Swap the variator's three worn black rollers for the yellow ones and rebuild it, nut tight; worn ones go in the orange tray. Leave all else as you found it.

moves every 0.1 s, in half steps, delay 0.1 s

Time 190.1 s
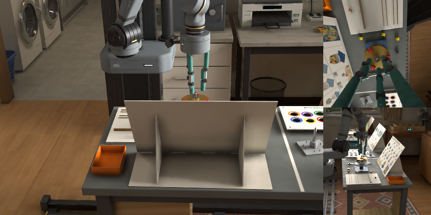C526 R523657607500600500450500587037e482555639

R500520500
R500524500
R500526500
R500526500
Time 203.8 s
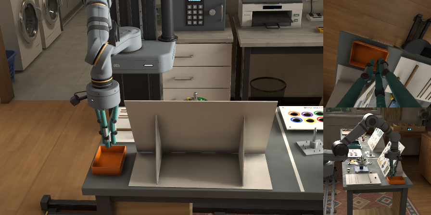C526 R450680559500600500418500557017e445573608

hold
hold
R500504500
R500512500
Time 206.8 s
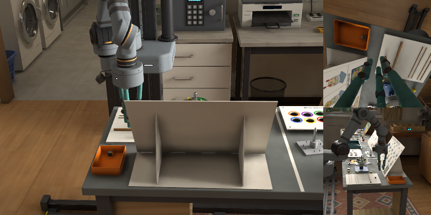C526 R472670581500600499425501566028e455559625

R591458530503514500500
R592458525502514499500
R590458523502514499500
R583462521502512499500
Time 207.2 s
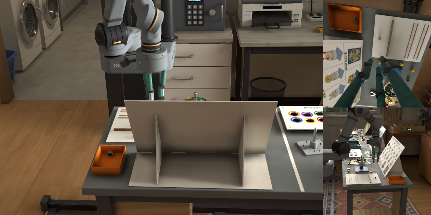C526 R492660587500600499432500574028e465556631

R575468521502512499500
R557482515502508499500
R542498509502506499500
R522528505500506500500
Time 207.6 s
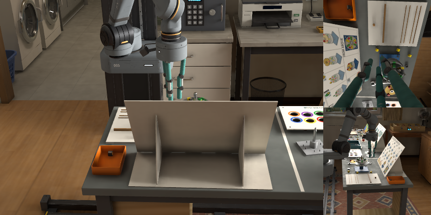C526 R505656590500600500438500578028e472556632

R508554501500506500500
R502574499502508499500
R499584498499508498500
R497578500499506498500
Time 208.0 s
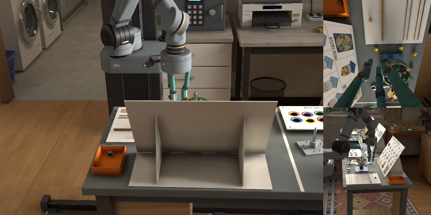C526 R506671590500600500442500582028e477561627

R498564501499504498500
R500542500
R500526500
R500512500
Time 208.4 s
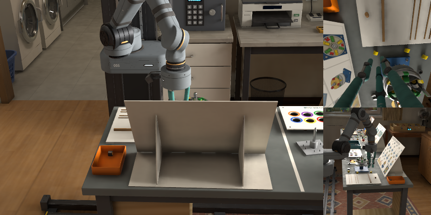C526 R506682590500600500444500583028e480565622

hold
hold
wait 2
R496502498
R492506496500502500500
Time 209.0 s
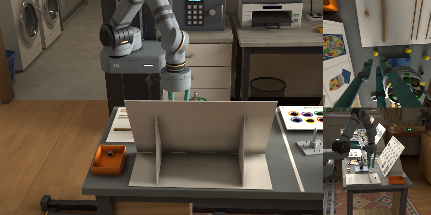C526 R506682590500600500444500583028e480565622

R484512493e488510492
R475516489500502500500
R474518491500502500500
R481520493500502500500
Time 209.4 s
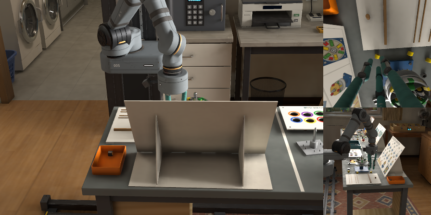C526 R502685589500600500445500583028e477567620

R490518495500502500500
R496516498
R499514498
R500510500
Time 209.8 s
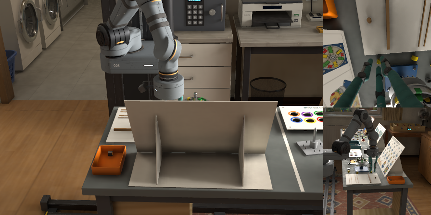C526 R500689588500600500446500584028e478569618

hold
R500502500
hold
hold
R500500500500500500485
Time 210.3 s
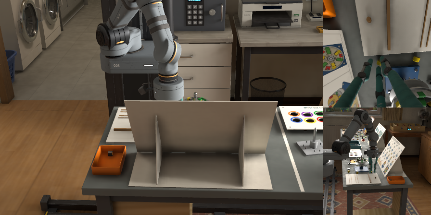C526 R500690588500600500446500584028e478569617

hold
hold
hold
hold
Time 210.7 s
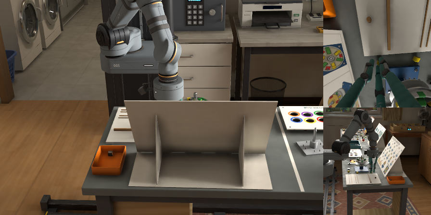C526 R500690588500600500446500584018e478569617

hold
R500500500500500500495
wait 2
R501490502
R501480502
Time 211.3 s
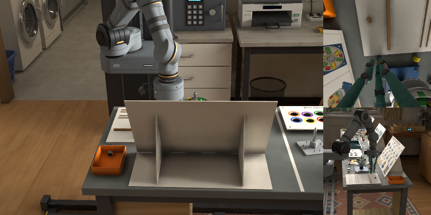C526 R500690588500600500446500584017e477569618

R500464500498500501500
R500446500497502503500
R503430503492504506500
R507416505489506509500
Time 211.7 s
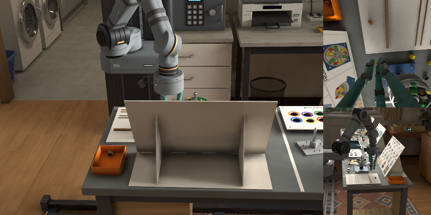C526 R500682588500600498446501584017e476565622

R511406507486508512500
R512404508482508513500
R519416513482508513500
R530432520483508511500
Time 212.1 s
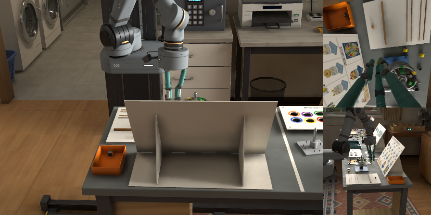C526 R502662589493599488450507586017e474556635

R547458528486508512500
R561482538485508510500
R559510539486506509500
R548530532490504506500
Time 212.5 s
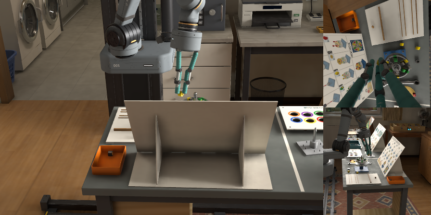C526 R511652595484596477455514588017e480554643

R528546518
R512552508498500501500
R504542502
R501526502
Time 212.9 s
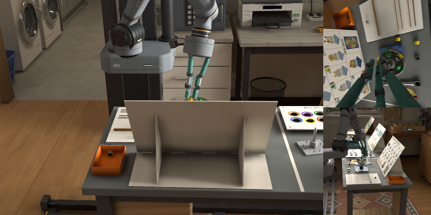C526 R518662600479594472456516588017e492557642

hold
hold
hold
hold
